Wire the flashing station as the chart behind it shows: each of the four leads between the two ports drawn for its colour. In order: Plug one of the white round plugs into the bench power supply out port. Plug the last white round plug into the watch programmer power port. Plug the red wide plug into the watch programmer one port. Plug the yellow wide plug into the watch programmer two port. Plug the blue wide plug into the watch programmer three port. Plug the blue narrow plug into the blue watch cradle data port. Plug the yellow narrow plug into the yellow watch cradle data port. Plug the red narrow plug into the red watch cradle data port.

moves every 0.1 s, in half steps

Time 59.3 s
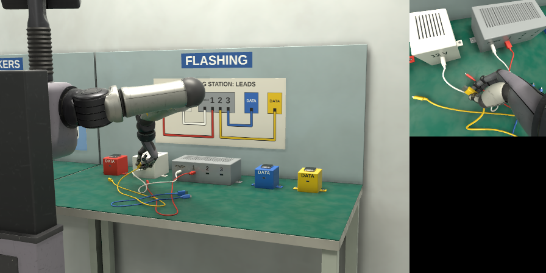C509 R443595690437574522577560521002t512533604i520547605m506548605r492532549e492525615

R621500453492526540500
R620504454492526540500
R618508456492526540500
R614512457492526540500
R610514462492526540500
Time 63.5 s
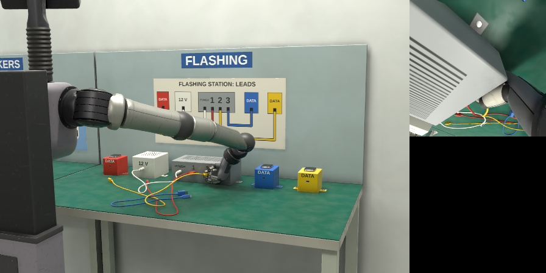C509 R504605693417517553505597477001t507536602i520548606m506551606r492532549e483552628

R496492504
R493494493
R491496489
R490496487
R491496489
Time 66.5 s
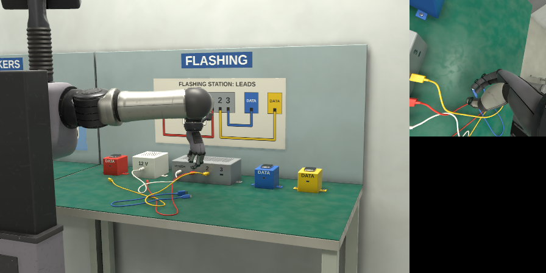C509 R490588664468584544543554428018t512524605i520555605m506555606r492533555e496531587

R432510461470516465500
R436516463470516465500
R442524468470516465500
R449530472470516465500e497504569
R459538479470516465500e490506585
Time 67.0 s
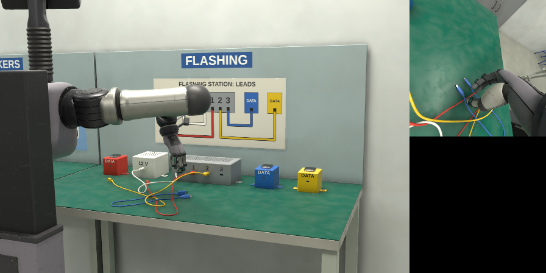C509 R478592656495596527544526414018t512524605i520555605m506555606r492533555e496530598

R470542485470516465500e484502591
R482544493474516466500e481488588
R493540499477514472500e478488580
R499526501486508480500e482490555
R501512501493504490500
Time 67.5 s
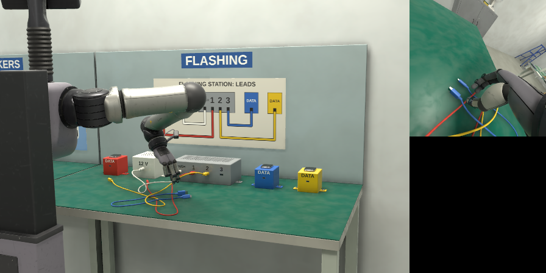C509 R476601654518598509538501407018t512524605i520555605m506555606r492533555e492529615

hold
hold
hold
hold
R507512504500504500500t500498500i500502501m500502500e497496506
R517526508500508500500e493492516
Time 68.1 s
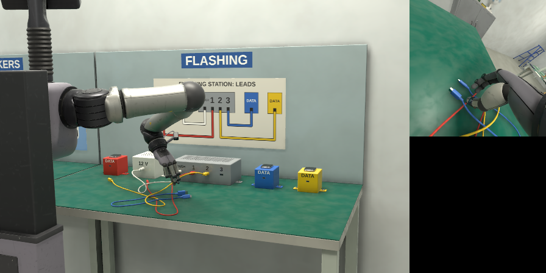C509 R476602654520598508537500407019t512524605i520555605m506555606r492533555e492528616

R524542512500510500500i500501500e493502518
R523548514500512500500
R516546510
R509538506
R503524503
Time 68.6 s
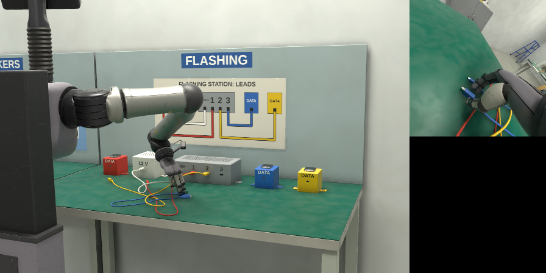C509 R480611656520598506531500405022t512522605i520556605m506557606r492533555e490530620

hold
hold
hold
Rt500505500i500496500m500495500
Rt500506500
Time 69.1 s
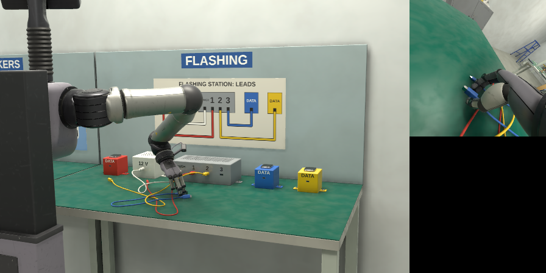C509 R481612656520598506531500405019t512524605i520555605m506556606r492533555e490531620

R497498500i500496500m500494500
R499498501t500505500i500495500m500494500
Rt500505500i500495500m500494500
Rt500505500i500495500m500494500
Ri500495500m500494500
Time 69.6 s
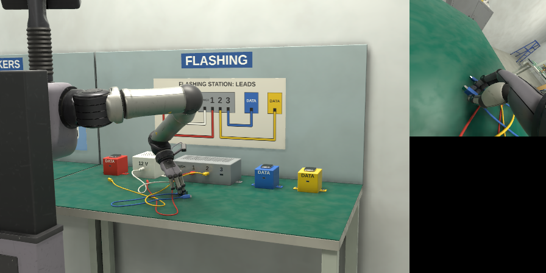C509 R481612656520598506531500405006t512530605i520549606m506549606r492533555e490531620

Rt501509497i499496499m499495498
Rt503526488i498489495m499488493r500501498
Rt506539475i496482490m498481487r500500497
Rt507541472i496480489m498480486
Rt507541472i495479489m497478486r500500498
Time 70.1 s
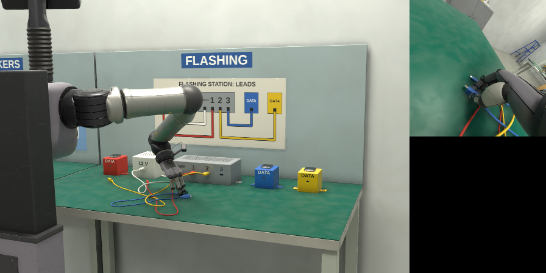C509 R481612656520598506531500405002t512533604i520548605m506548606r492534553e490531620

Rt507540473r500500498
Rr500500498
Rr500500498
hold
Rr500500498
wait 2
Rr500498500
hold
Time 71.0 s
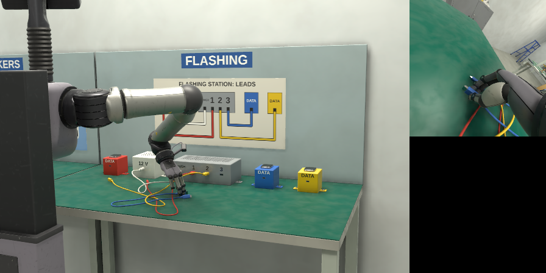C509 R481612656520598506531500405002t512533604i520547605m505548606r492532549e490531620

hold
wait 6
R499484499
R499468499501500501500
R499452499506498506500
R497444497511494511500
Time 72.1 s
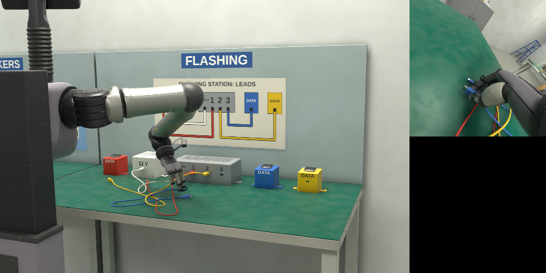C509 R481607656518598508531502405002t512533604i520547605m505548606r492532549e491529618

R500444497519490518500
R501448496524484524500
R503452494530482529500
R503456494533482529500
R501460496534482531500
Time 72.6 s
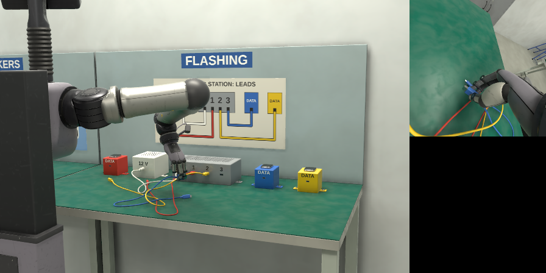C509 R481597656499596528539526412002t512533604i520547605m505548606r492532549e495526602

R501466496533482529500
R503470497532482531500
R503474497530482529500
R501480499523488522500
hold
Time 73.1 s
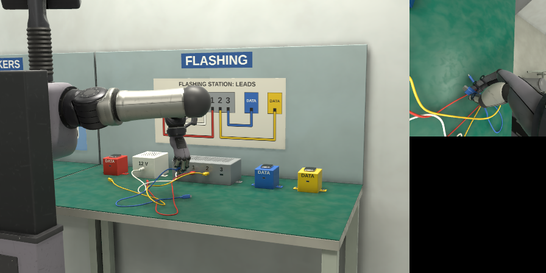C509 R481592656476586545541551424002t512533604i520547605m505548606r492532549e495530583

hold
hold
hold
hold
B500496500
B499483500
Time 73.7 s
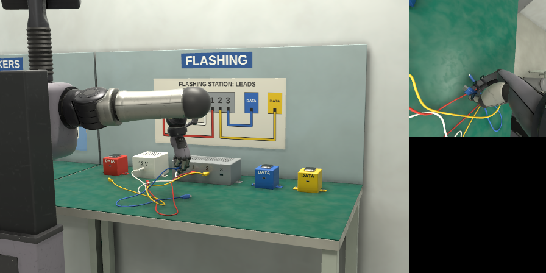C509 R481591656475585546540552425002t512533604i520547605m505548606r492532549e496530582

B499467500
B499455500
B499451500
B499455500
B499468499
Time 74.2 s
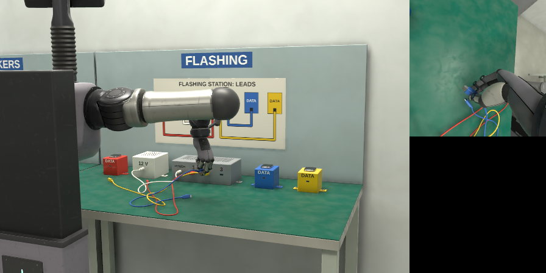C509 R502592647475585546540552425002t512533604i520547605m505548606r492532549e515530573

B499485499
R490496504500498497500
hold
hold
hold
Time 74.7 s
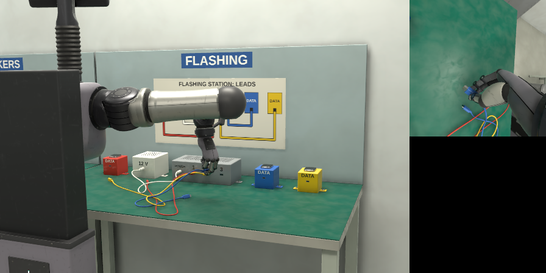C509 R504591646476585546541552425002t512533604i520547605m505548606r492532549e519530571

hold
hold
hold
hold
hold
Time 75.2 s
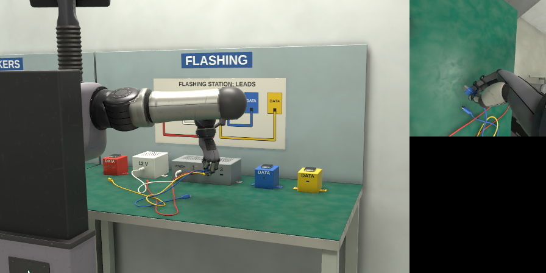C509 R504591645476585546541552425002t512533604i520547605m505548606r492532549e519530571

R502506513507496507500
R505512527516492515500
R508520541524486524500
R509524548532484528500
R511526549534482531500
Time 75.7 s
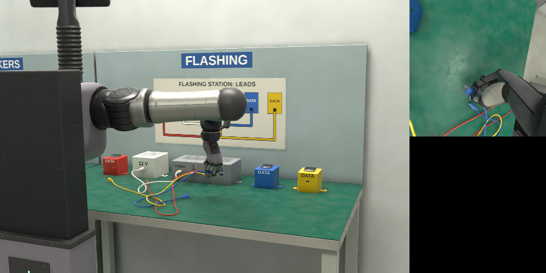C509 R505594651463576553539564434002t512533604i520547605m505548606r492532549e519531571

R509526548534482531500
R509526545534480531500
R511528544534480531500
R510528541536482532500
R513528538536482532500
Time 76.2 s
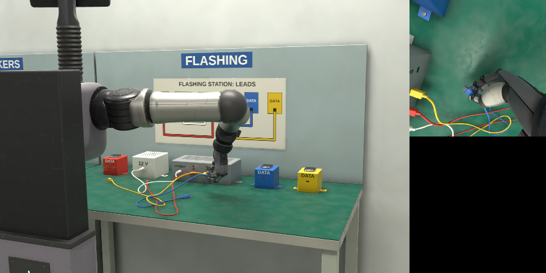C509 R507599661440551562529586457002t512533604i520547605m505548606r492532549e519533572

R512528534536482532500
R512528531534482531500
R510526530533484529500
R510524527530486526500
R507516518521490518500
